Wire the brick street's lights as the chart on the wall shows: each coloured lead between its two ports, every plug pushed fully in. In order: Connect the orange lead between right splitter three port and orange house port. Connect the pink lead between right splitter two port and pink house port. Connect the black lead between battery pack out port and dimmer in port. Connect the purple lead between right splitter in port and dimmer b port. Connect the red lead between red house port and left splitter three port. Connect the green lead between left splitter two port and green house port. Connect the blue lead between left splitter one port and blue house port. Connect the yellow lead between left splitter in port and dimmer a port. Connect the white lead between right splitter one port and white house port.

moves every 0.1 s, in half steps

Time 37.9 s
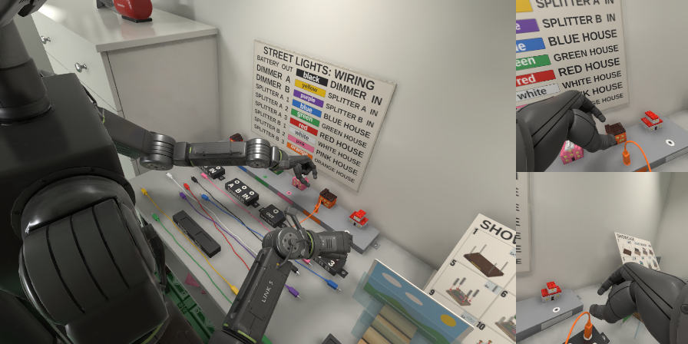C538 R557644368544571555590462477010t513524605i513556606m505536562r491534555l482533550e482635283 L545639420557579478434527430015t513480605i512442605m506463562r492466556l482467550e429619421

R470494503455488473500 L422470521550510507500e439490551
R460496495456486475500 L406486526550508511500
R450498489456486479500 L394494528548504513500
R446498485456486481500 L385498530548502517500
R444498481454486483500 L381500532546498519500
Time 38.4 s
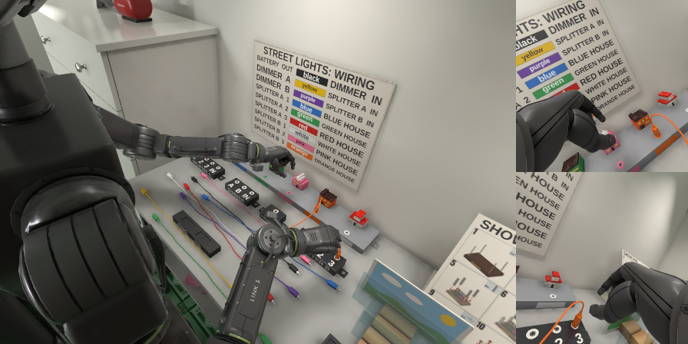C538 R550643366553577536583444499010t513523605i513556606m505536563r491534555l482533550e483634279 L527635426551586503429544445015t513480605i512442605m506463562r492466556l482467550e415617430

R442500481454484483500 L379502532544494523500
R444500481452482487500e507490470 L379504532543490527500
R446500483452482489500e498494476 L381508532541488529500
R454500489452480491500e492500486 L383516532539486533500
R460504495452478491500e492502496 L387524534535482535500
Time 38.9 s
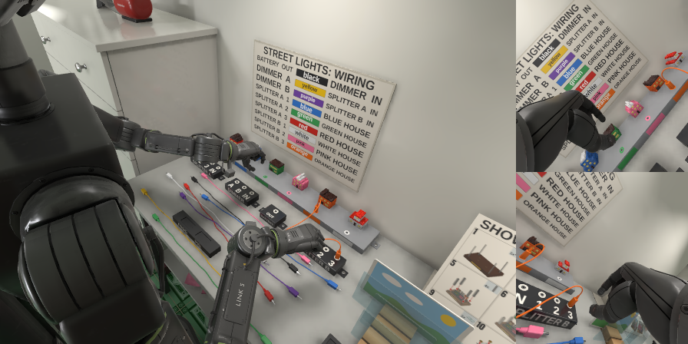C538 R539644362558580517575440528010t513523605i513556606m505536563r491534555l482533550e482633274 L503636433534589531424546454015t513480605i512442605m506463562r492466556l482467550e399614435

R470508505454476493500e488506506 L389534534531480537500
R478514510454476495500e494504512 L393540534529478537500e450504493
R484522514454474497500 L397548534525478540500e443552441
R486528516454474497500 L403554536521476542500e440588393
R490538514456472497500 L409564538517474544500e449602363
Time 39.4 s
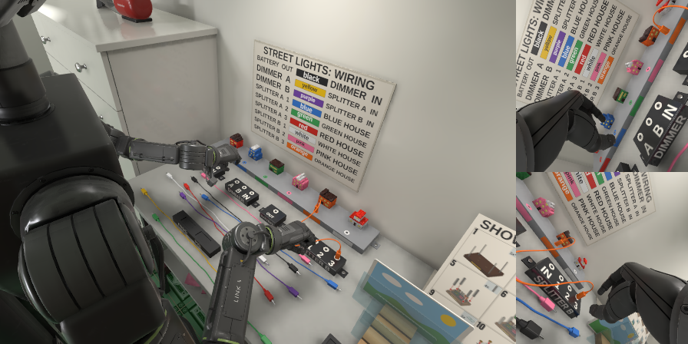C538 R535648364560580499564453560010t513523605i513556606m505536563r491534555l482533550e482634275 L480644441504586551420533450015t513480605i512442605m506463562r492466556l482467550e388619430

R492544510456472497500 L415570540513472544500e469592357
R492550508458470499500 L425572537511472544500e493578362
R492552508458470499500 L437570535507472544500e516566370
R494552506458468499500 L451564531503474542500e538554379
R496550504460468499500 L462560527501474540500e554542391
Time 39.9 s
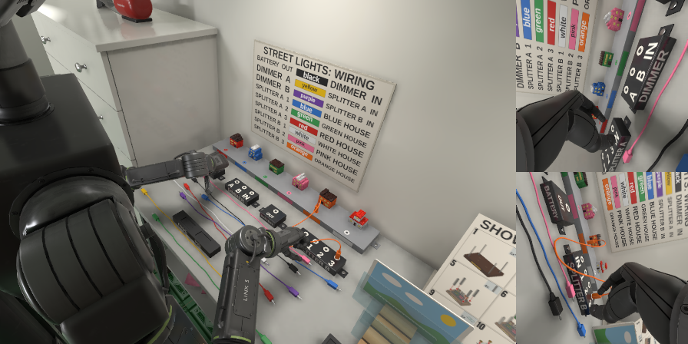C538 R534657366563577488549473583010t513523605i513556606m505536563r491534555l482533550e488632276 L467657449471580553423514438015t513480605i512442605m506463562r492466556l482467550e386634405

R496546502462468501500 L474554520499478536500e558530413
R498540500466472501500 L482548512497482530500e553520435
R498534500474478500500 L488538508496488520500e537512461
R498528500482484500500 L494530502
L496518500
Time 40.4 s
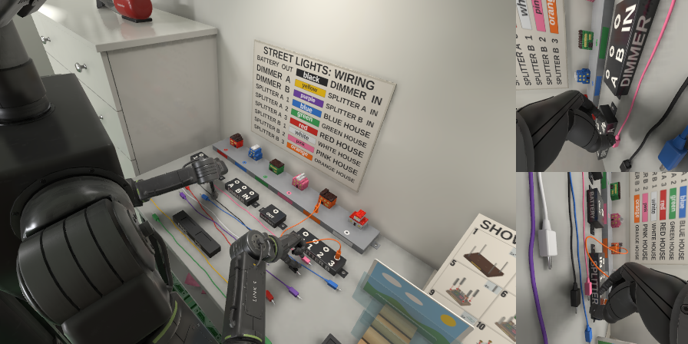C538 R534665366565574484534490594010t513523605i513556606m505536563r491534555l482533550e493629276 L463665451454575548428501430015t513480605i512442605m506463562r492466556l482467550e395638392

L498510500
hold
hold
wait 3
R504500506
R510500516
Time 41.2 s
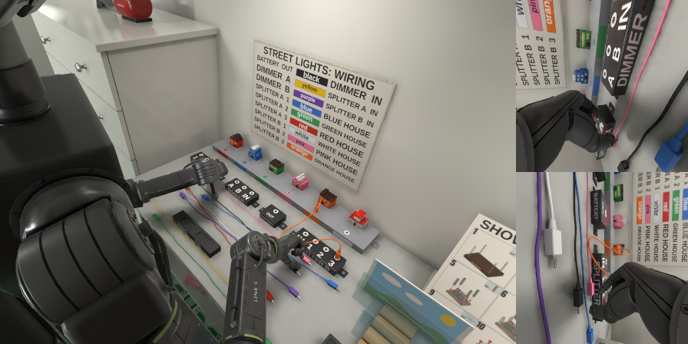C538 R534666366565574484533491594010t513523605i513556606m505536563r491534555l482533550e493629276 L463666451454574548429500430015t513480605i512442605m506463562r492466556l482467550e395638392

R516500524
R521502530
R519506528
R516510526
R510516518
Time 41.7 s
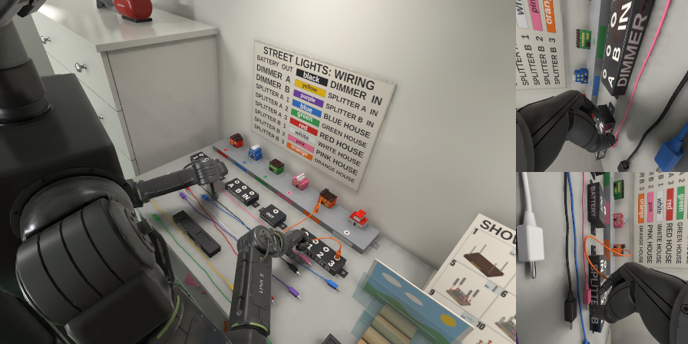C538 R537666371565574484533491594010t513523605i513556606m505536563r491534555l482533550e495630282 L463666451454575548429500430015t513480605i512442605m506463562r492466556l482467550e395638392

R506520510
R502520504
R500518500
R500518498
R500514500500502500500
